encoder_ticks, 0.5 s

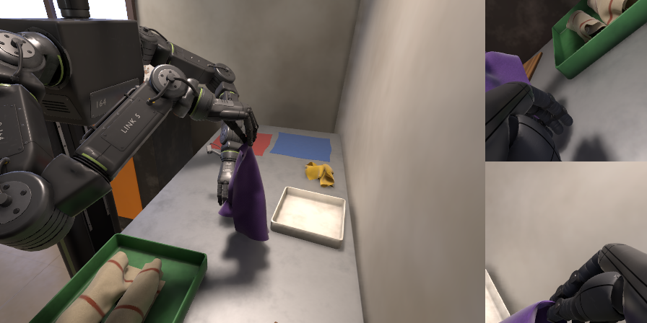R joints 46 41 -48 133 25 -73 45, 502 -67 1142, 40 18 -90, 81 38 44, 0, tips 14 32 106, 18 42 105, 5 40 106, -11 39 102, -23 39 92. L joints 58 45 -99 104 81 -24 -29, 402 56 872, 2 -14 -99, -17 97 -14, 43, tips 12 -11 104, 18 -67 105, 3 -67 105, -10 -68 102, -23 -70 92. Torso joints 830. Base. Camera 627 -608 1383, -21 85 -48, 97 26 3
2570,2510,1503,3557,2333,1221,2561,0,14,32,106,18,42,105,5,40,106,-11,39,102,-23,39,92,2713,2566,921,3237,2964,1776,1716,43,12,-11,104,18,-67,105,3,-67,105,-10,-68,102,-23,-70,92,830,0,0,2048

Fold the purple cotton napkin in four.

2569,2510,1503,3558,2332,1222,2561,0,16,64,92,16,26,98,4,32,101,-11,39,102,-23,40,92,2661,2584,949,3266,2787,1823,1885,44,13,-11,104,18,-67,105,3,-67,105,-10,-68,102,-23,-70,92,831,0,0,2048
